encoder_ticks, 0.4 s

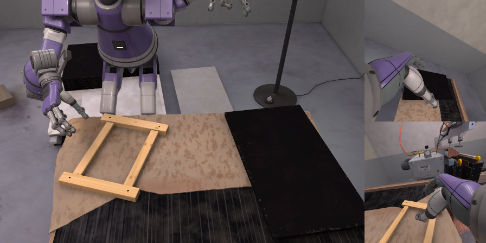R joints 74 14 -21 114 27 -81 62, 610 -21 168, 26 66 -70, 96 -22 15, 69, tips 15 5 124, 23 88 125, 6 91 125, -10 40 65. L joints 68 125 9 133 88 -99 163, 366 414 408, 82 16 -55, 31 -93 20, 96, tips 15 12 123, 24 -105 124, 6 -106 125, -10 -40 66. Torso joints 318. Camera 1378 307 839, -76 -2 -65, -3 100 0
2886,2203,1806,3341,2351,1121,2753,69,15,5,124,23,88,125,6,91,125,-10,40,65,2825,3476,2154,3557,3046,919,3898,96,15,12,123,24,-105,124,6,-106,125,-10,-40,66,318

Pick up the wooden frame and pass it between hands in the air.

3030,2181,1632,3053,2334,1215,2793,71,15,3,124,23,90,125,6,90,125,-10,40,66,2825,3475,2154,3556,3046,919,3898,96,15,12,123,24,-106,124,5,-106,125,-10,-40,66,318
